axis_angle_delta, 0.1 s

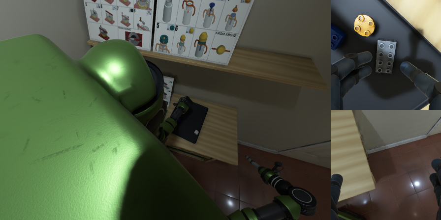R 598 -201 1054, 62 19 -76, 43 -89 13, 126, tips 0 -75 146, 12 74 147, -12 74 147. L 477 436 910, 0 1 -100, 43 90 1, 42, tips 0 30 145, 12 -28 146, -12 -28 146. Base. Head 58 59. Camera 70 58 1805, 27 44 -86, 85 -53 0

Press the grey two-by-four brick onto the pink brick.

right position: 0.0 0.0 0.0; rotation: 0.96 -0.25 0.14 0.1
left position: 0.2 -0.2 -0.2; rotation: -0.25 -0.34 -0.91 1.1; gripper: 4.2; thumb: 0.0 0.0 0.0; index: 0.0 0.0 0.0; middle: 0.0 0.0 0.0
base: 0.0 0.0 0.0
